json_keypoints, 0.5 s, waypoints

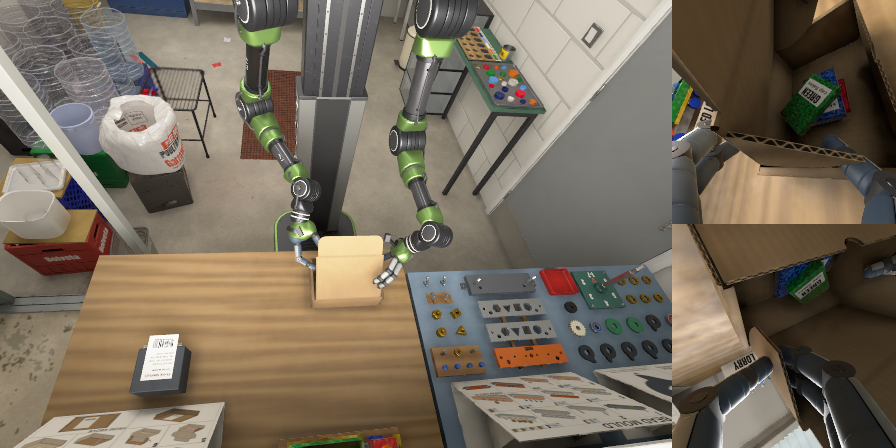R 466 -99 931, 79 40 -47, -20 89 42, 0, tips 0 -18 144, 12 -2 145, -12 0 145. L 511 85 905, 41 -72 -56, -76 6 -65, 75, tips 0 45 145, 12 -47 147, -12 -48 147. Base. Camera 921 -222 1853, -54 18 -82, 14 98 12
{"right": {"points": [371.3, -147.1, 987.2, 467.9, -108.2, 926.8, 463.9, -90.3, 935.2], "thumb": [0.0, -18.2, 144.4], "index": [11.5, -2.0, 144.7], "middle": [-11.5, 0.1, 145.3]}, "left": {"points": [461.7, 171.2, 972.4, 475.1, 88.0, 874.7, 547.5, 81.9, 936.1], "thumb": [0.0, 44.8, 145.5], "index": [11.5, -47.3, 146.6], "middle": [-11.5, -47.6, 146.7]}, "base": [0.0, 0.0, 0.000]}

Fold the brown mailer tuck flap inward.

{"right": {"points": [371.5, -147.2, 986.6, 468.0, -108.0, 926.0, 464.0, -90.3, 934.4], "thumb": [0.0, -12.9, 143.1], "index": [11.5, -8.0, 141.4], "middle": [-11.5, -8.9, 140.3]}, "left": {"points": [460.7, 171.9, 967.1, 480.9, 87.9, 874.6, 541.5, 82.8, 927.6], "thumb": [0.0, 51.3, 145.5], "index": [11.5, -24.0, 146.9], "middle": [-11.5, -23.8, 147.1]}, "base": [0.0, 0.1, 0.000]}
